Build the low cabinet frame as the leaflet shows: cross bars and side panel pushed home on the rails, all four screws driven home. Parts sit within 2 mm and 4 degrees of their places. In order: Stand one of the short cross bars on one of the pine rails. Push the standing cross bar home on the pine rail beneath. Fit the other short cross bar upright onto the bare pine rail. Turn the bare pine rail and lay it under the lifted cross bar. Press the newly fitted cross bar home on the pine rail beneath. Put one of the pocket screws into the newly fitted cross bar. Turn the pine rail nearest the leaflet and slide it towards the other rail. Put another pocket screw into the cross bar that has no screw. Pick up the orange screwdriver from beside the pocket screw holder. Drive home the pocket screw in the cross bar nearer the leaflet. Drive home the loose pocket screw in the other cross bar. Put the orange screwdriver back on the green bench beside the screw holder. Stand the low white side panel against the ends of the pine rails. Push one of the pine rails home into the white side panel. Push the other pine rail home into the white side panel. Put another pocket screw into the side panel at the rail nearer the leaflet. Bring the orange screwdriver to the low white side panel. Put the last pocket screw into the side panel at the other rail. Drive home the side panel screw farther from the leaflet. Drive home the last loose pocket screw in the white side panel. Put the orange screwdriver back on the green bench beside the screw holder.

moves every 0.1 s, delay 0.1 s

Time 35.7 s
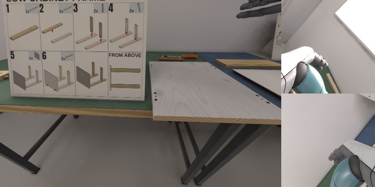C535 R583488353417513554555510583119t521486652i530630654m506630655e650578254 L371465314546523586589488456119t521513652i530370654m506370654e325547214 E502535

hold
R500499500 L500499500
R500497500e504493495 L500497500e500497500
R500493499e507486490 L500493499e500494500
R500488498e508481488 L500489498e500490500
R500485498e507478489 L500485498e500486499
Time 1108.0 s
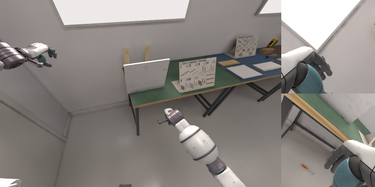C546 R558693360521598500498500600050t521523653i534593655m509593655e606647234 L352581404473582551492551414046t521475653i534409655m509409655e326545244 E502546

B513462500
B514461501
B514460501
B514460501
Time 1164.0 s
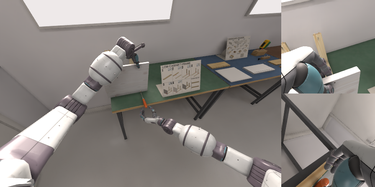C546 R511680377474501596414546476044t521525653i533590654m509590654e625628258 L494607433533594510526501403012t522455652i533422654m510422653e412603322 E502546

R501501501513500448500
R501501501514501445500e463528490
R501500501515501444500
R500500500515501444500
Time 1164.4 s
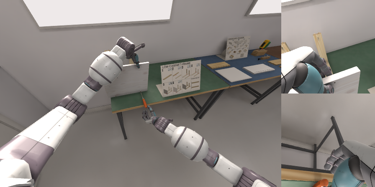C546 R512680377472501596469594490044t521525653i533590654m509590654e614639250 L494607433533594510526501403012t522455652i533422654m510422653e412603322 E502546

R499500500516501444500e464516513
R497500502516501444500
R496501505516501444500
R496500509516501444500
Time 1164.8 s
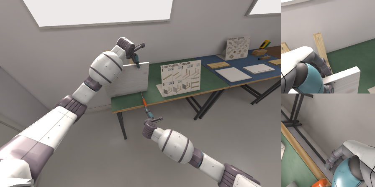C546 R512680377472501596545589512044t521525653i533590654m509590654e602644255 L494607433533594510526501403012t522455652i533422654m510422653e412603322 E502546

R495501511516501444500
R495501512517501444500
R495501512517500444500
R495501510515500450500
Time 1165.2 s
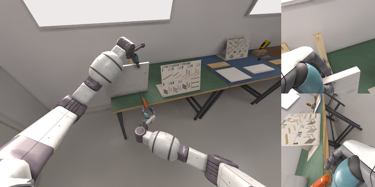C546 R511680382474501596593527525044t521525653i533590654m509591654e591645266 L494607433533594510526501403012t522455652i533422654m510422653e412603322 E502546

R497501506509500470500
R498501503503500489500
hold
hold
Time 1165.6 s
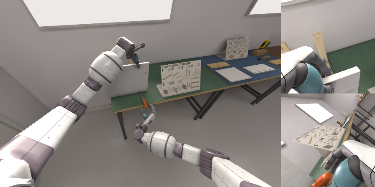C546 R510680384474500597596489526044t521525653i533590654m509590654e586644273 L494607433533594510526501403012t522455652i533422654m510422653e412603322 E502546

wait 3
R500502501
Lt502479492m498512496
hold
hold
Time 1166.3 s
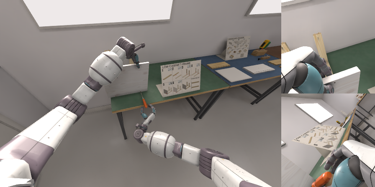C546 R510680384474500597596489526044t521525653i533590654m509590654e585644273 L494607433533594510526501403012t522455652i533422654m509422653e412603322 E502546

R500499500t500503500m500499500
R500498501t500505500i500496500m500496500
R500498501t500506500m500495500
Rt500505500i500496500m500495500
